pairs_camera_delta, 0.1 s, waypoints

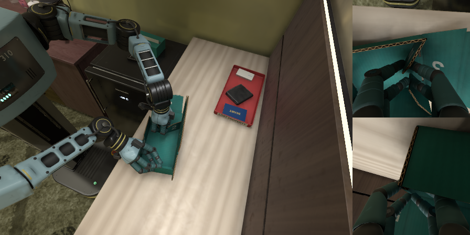R -76 166 608, 72 59 37, 17 -66 73, 5, tips 18 -10 131, 19 11 132, -19 6 133, -19 -7 134. L -56 41 725, -2 56 83, 33 -78 53, 0, tips 19 -2 127, 19 -17 130, -19 -9 127, -19 5 125. Base. Camera 1534, 4 -54 -84

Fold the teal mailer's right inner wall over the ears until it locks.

R: position x=+1 y=+0 z=+4 rotation rx=-0.1 ry=-0.2 rz=+0.1 grip=-5 thumb thumb_x=+2 thumb_y=+5 thumb_z=+0 index index_x=+0 index_y=-16 index_z=-6 middle middle_x=+0 middle_y=-2 middle_z=-1 ring ring_x=+0 ring_y=+6 ring_z=-2 | L: position x=+0 y=+2 z=+5 rotation rx=+0.0 ry=-0.4 rz=-0.3 thumb thumb_x=+2 thumb_y=-15 thumb_z=-10 index index_x=+0 index_y=+20 index_z=-8 middle middle_x=+0 middle_y=+15 middle_z=-7 ring ring_x=+0 ring_y=-10 ring_z=-5 | base forward=+0 left=+0 turn_left=+0.0
